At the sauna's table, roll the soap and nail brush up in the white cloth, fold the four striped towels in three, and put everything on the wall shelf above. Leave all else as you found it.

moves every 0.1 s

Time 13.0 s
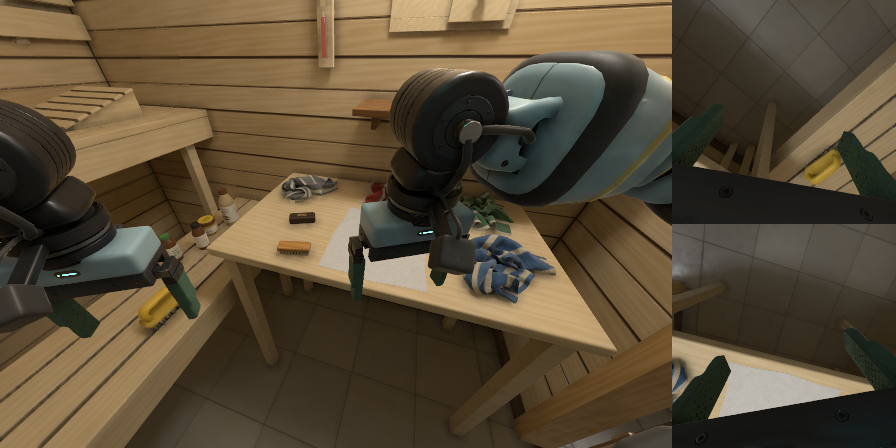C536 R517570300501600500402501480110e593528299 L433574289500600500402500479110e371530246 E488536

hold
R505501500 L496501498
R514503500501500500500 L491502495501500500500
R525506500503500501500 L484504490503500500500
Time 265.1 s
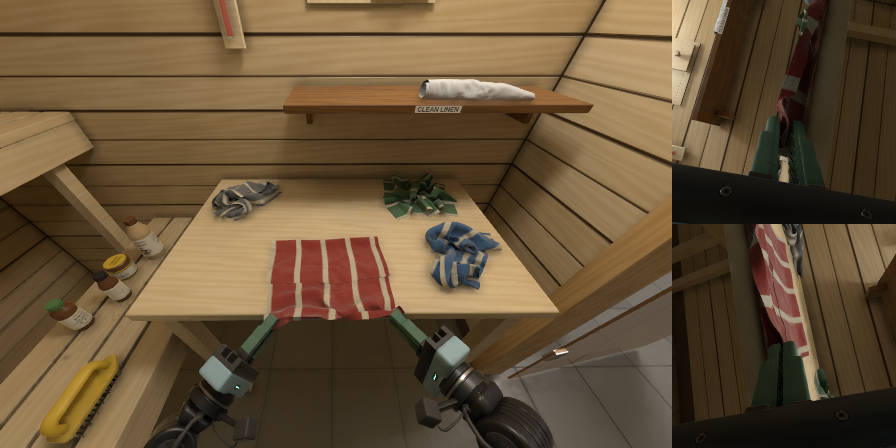C542 R523613302445515582500402518002e577625187 L466615301554493584501600508010e399620187 E500542

R500498504495500500500 L496499502492500501500e558513479
R499496507494500500500 L498496506490500501500e552511493
R499493511492500500500 L499492512487500500500e552512508
R500492515489500500500 L498491516484500500500e547514523
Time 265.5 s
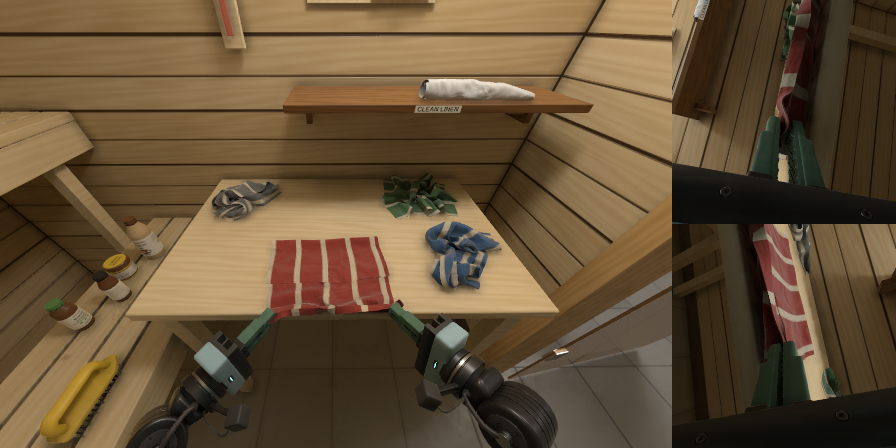C542 R523611305445522580500404527002e573628193 L464613303554506584500600493010e423625183 E500542

R500491516488500500500 L498491518482501500500e536514535
R499490516488501500500 L498490519482501500500
R499489514489501500500 L498489518483500500500
R500490512489500500500e500502540 L498490515483500500500
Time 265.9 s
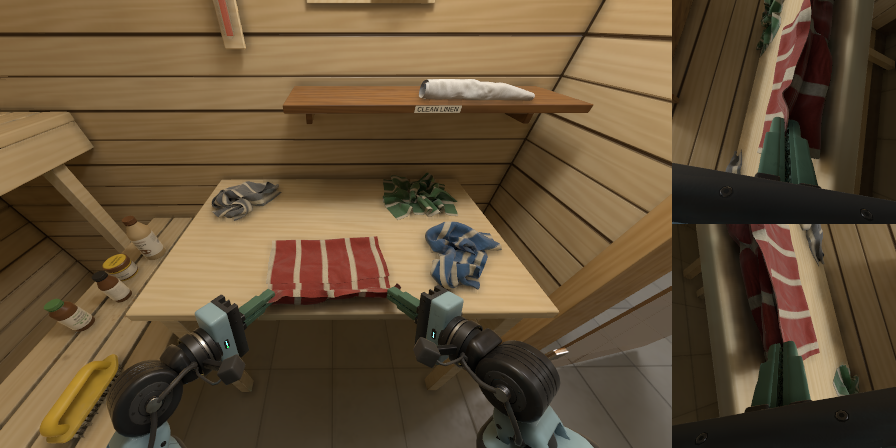C542 R523606312446536576500410543002e568631209 L463608311554527580500595468002e434631200 E500542

R500490509489500501500e502500539 L499491511482500500500
R499491506488500500500e499499537 L499491507482500501500
R499491502486500500500e495497537 L499492502482500500500
R499491498484500500500e494495538 L499492499483501500500
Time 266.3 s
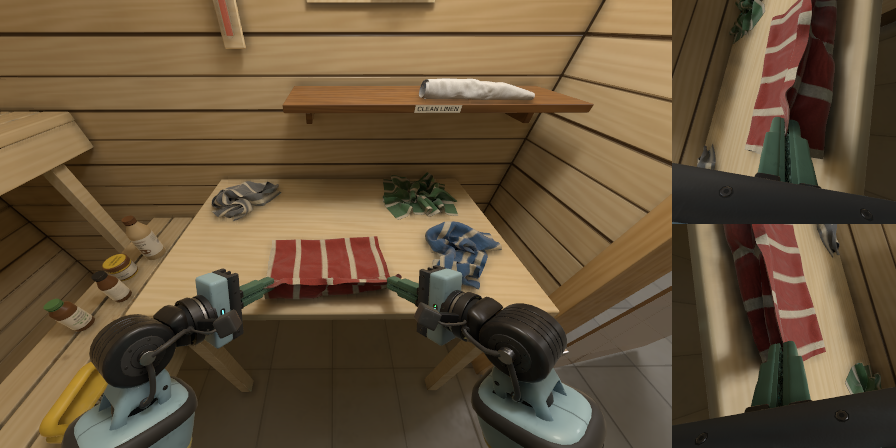C542 R522602315445549568500419559002e567631225 L462604314554547570500583444002e435632220 E500542

R499491496483500500500e498492539 L499491497483501500500e487494541
R499490495483499501500e506489540 L499491495482500500500e478492541
R499490495483499500500e512486540 L499492494482500500500e477489539
R499491494482500500500e513484538 L500492494482501500500e480487537
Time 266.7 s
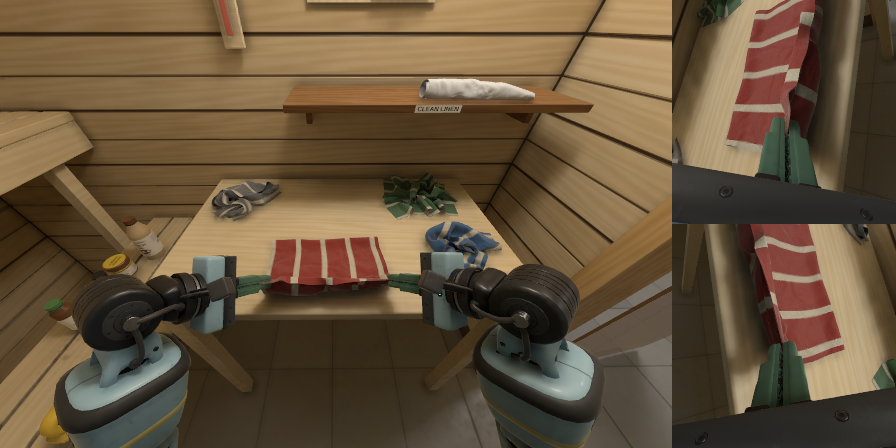C542 R522598313445564553500436577002e569626242 L462601313554563556501566425002e428628237 E500542

R499491493482500500500e512483534 L500493493483501500500e482486534
R500493492483500500500e511484530 L500494492483500500500e481486530
R500495491483500500500e511485525 L500496492483500500500e474484527
R500497490483500501500e514485521 L499498491482500500500e466482523
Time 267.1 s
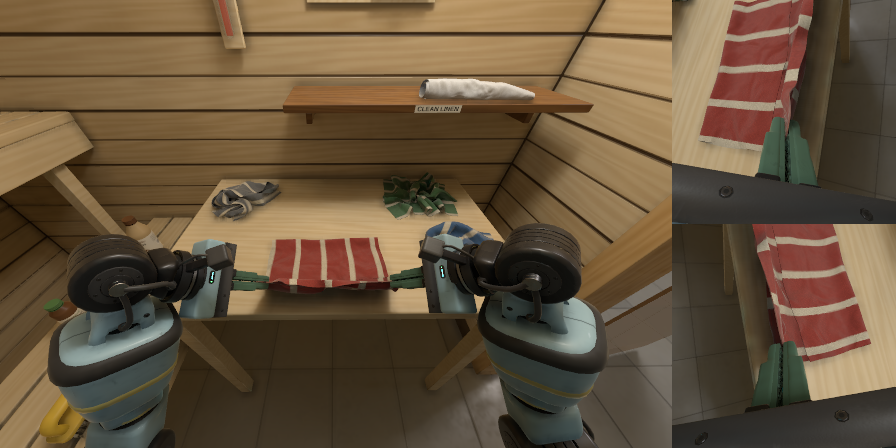C542 R522596309445576535500458591002e574619255 L462598309554575538500545411002e419622250 E500542

R499499488483499500500e520485516 L499500489483500500500e466482517
R500500485484499500500e522485512 L500501486484500500500e470484511
R500500481485500500500e522487507 L500502482484500499500e474486507
R500501476485500500500e520490503 L500503478484500499500e477488504
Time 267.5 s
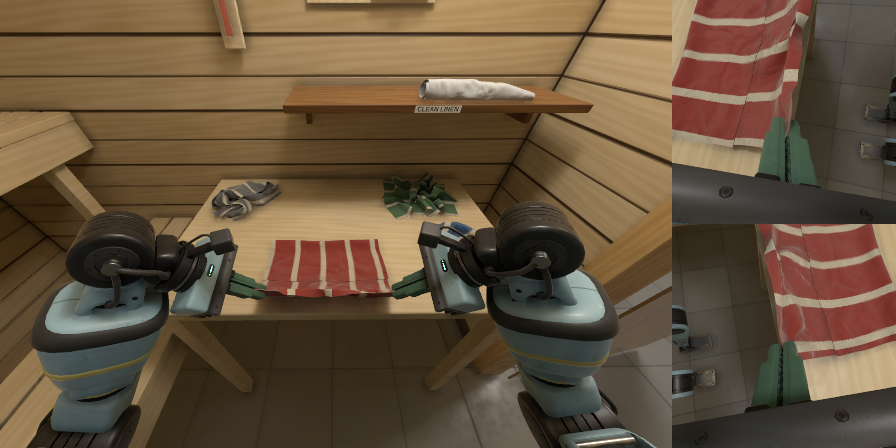C542 R522596304446582518500478598002e583613261 L462598305554582521500525403002e405615256 E500542

R500502471485500500500e517493500 L500503475484500500500e481490502
R500502469485500501500e517495497 L500503472484500500500e482492499
R500503467484500501500e521494495 L500504469484501500500e478491495
R499504467485499500500e523492494 L500505470485501499500e476490493
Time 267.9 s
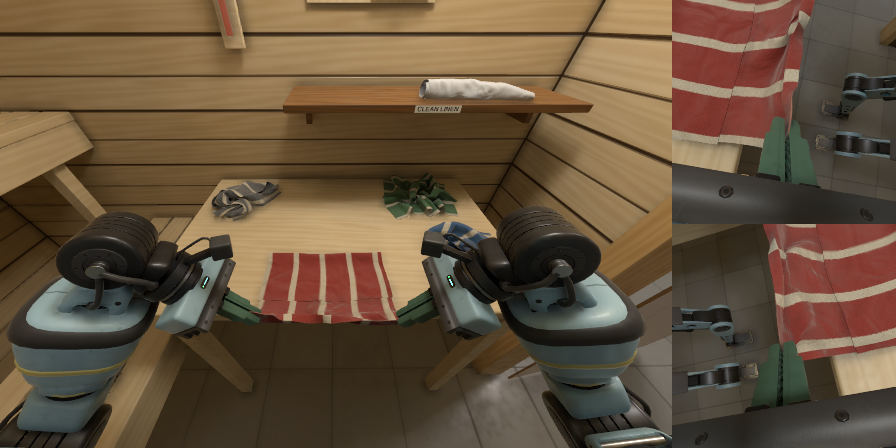C542 R522597289445584497500504600002e591610260 L461600292554584499501499400002e397611255 E500542

R499504473489499500500e521492494 L500505476488500499500e478491493
R500503482493500500500e517494496 L500504484492500500500e484492496
R500502491496500500500e509497498 L500502492496500500500e492496499
Le498499500
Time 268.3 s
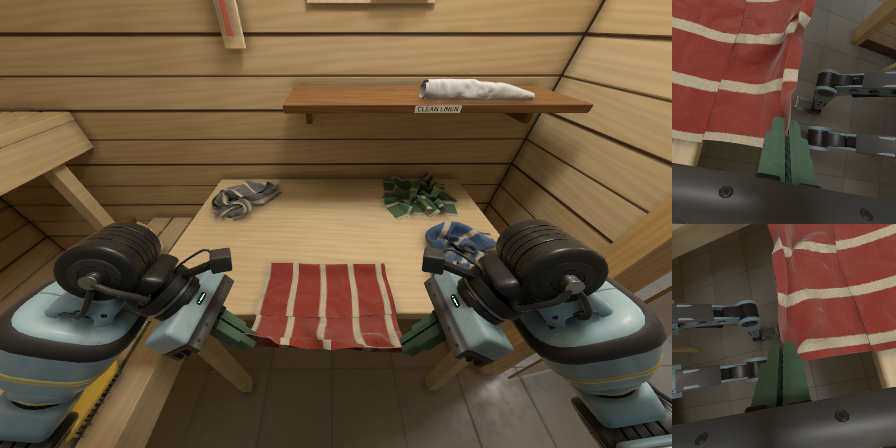C542 R522598281446583487500515599002e598607258 L461601284554583489500486401002e390608253 E500542

hold
hold
hold
R500500497e504498498 L500500497e495497498
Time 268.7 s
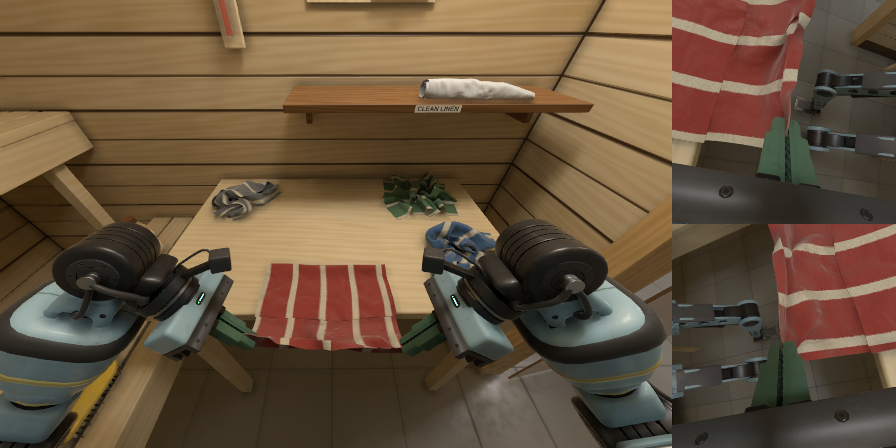C542 R522598281445583487500516599002e598607258 L462601284554583489500486401002e389608253 E500542

R499500493e507496497 L499501493e490495495
R497500490e509496498 L497501490e487494493
R497501491e508496499 L497501490e487495493
R498499496e507494501 L498500495499500500500e489493497
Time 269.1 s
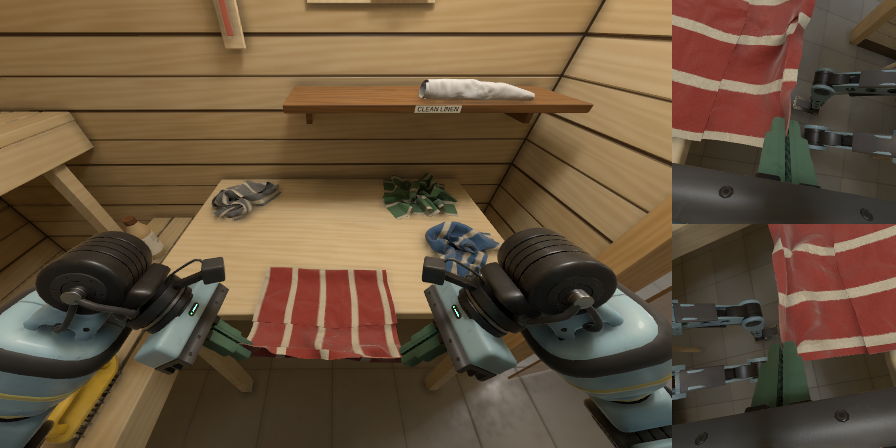C542 R521599277446583487500516599002e601606258 L461602280554583489501486401002e385606250 E500542

R498497502499500500500e506491505 L498498501498501500500e491491502
R499493510498500500500e507486511 L499494508497501500500e492487509
R499490517498500501500e508481516 L499491514497500500500e492482514
R499487523498500501500e509475518 L499489519e493480517
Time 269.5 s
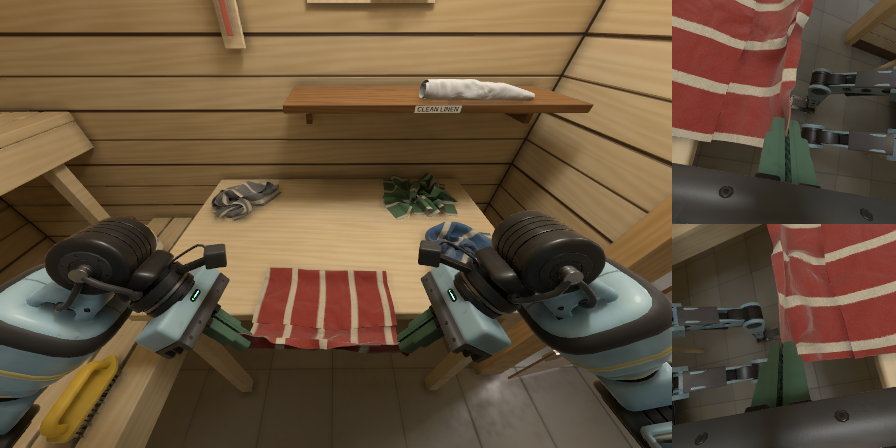C542 R520595282445582485500518598002e604600262 L460599284554583485500482402002e381600254 E500542

R500487526498500500500e508472519 L499488522498500500500e495479518
R500489527498500500500e502479517 L500490523497500499500e496479517
R500492526498500500500e496488514 L500493523497500499500e497481515
R499496524495500500500e495489513 L499496521495500500500e500484514
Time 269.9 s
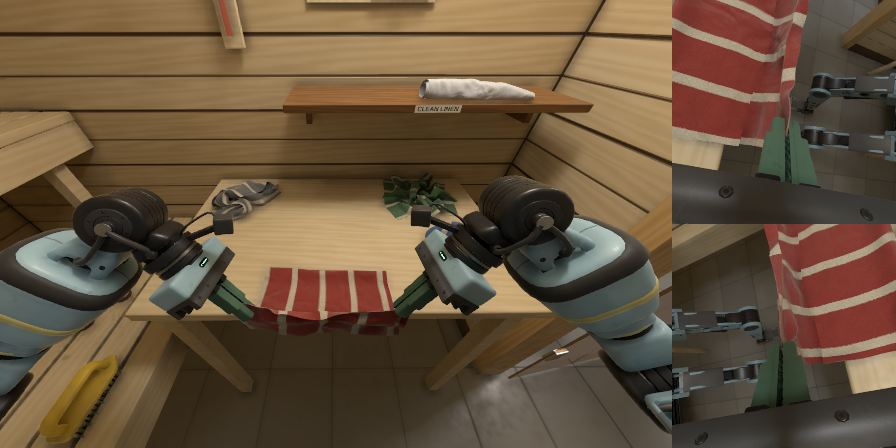C542 R520591294446582482500522598002e605591269 L460595294555582482500478402002e379591261 E500542

R499499522492500501500e497487512 L499499519492499500500e505489514
R500502522490500501500e494490511 L500502519490499500500e506490514
R500503523490500500500e490494512 L500503519490500500500e506489514
R499503522490500500500e490491512 L499503519490500500500e508490514
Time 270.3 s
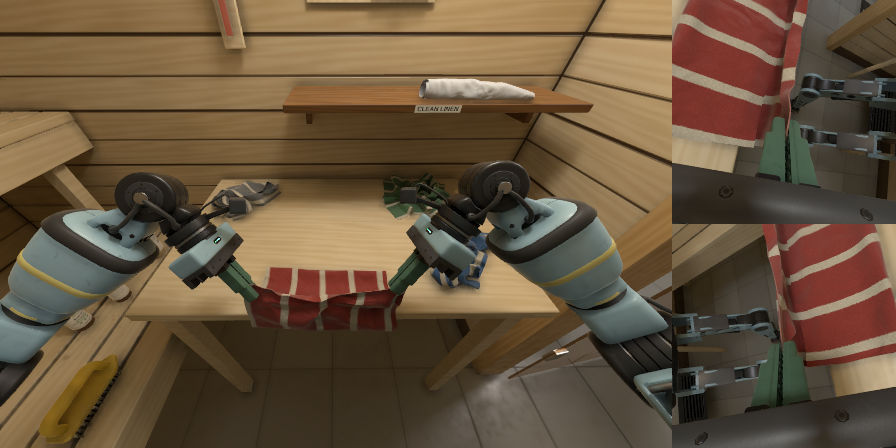C542 R520592303445578470499536593002e602586274 L460596302555578470500464407002e381586267 E500542

R499504521490500500500e492488512 L499504518490500500500e509491514
R500505521490500500500e491490512 L500504518490500500500e509489514
R500506519490500500500e490490511 L500505517490500500500e510492514
R500506517490500500500e491489510 L500505515491500500500e510492512
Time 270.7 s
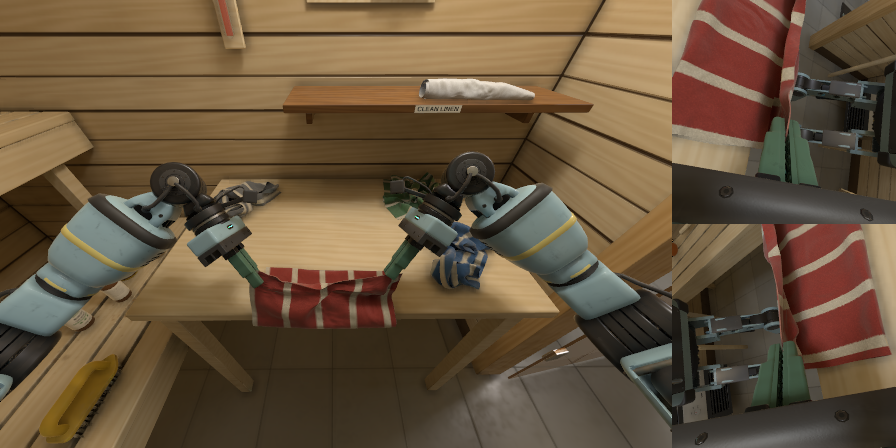C542 R520594312445573458499550587002e598582280 L459598310555573458500450413002e385582273 E500542

R500506516491500500500e491491510 L500506514491500500500e509491511
R500508515492500500500e490492509 L500507514492500500500e510492511
R499510515493500500500e490492509 L500509513492500500500e510493510
R500511514493500500500e488494508 L500509512492500500500e510493510
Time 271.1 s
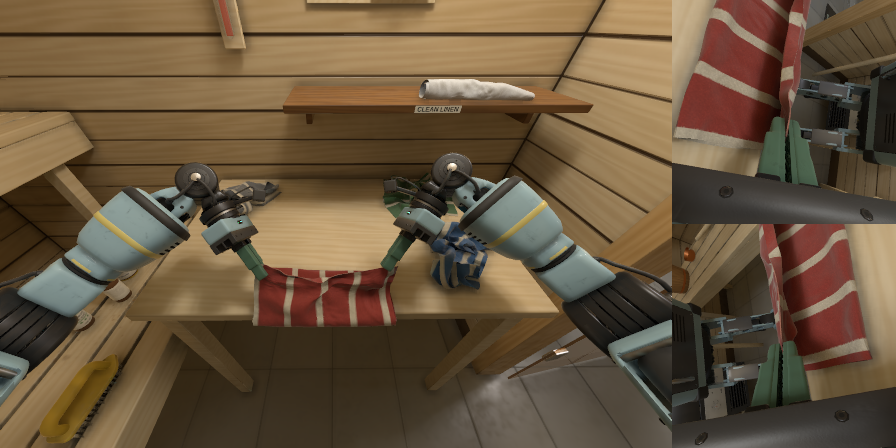C542 R520598319445567450499560580002e593578284 L460601316555567449499440420002e390579278 E500542

R500513512492500500500e486498508 L500511512493499501500e511495510
R500514512492500500500e486496508 L500511511493500501500e513494510
R499514511492500500500e486494508 L500512509493500500500e512494509
R500512508494500500500 L500510507494500500500
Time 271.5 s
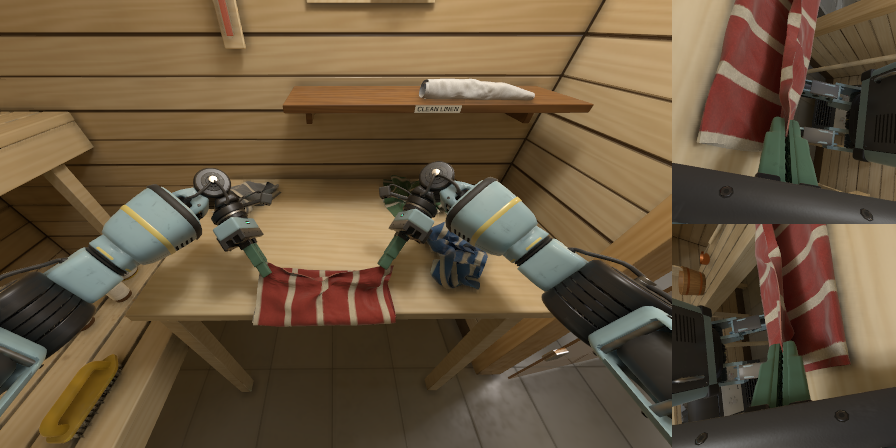C542 R520604324445560442499569572002e587576287 L459606320555561443500432427002e395576282 E500542

R500509505496500500500 L500508505495500500500
R500505502 L500504503
hold
hold
R500500500
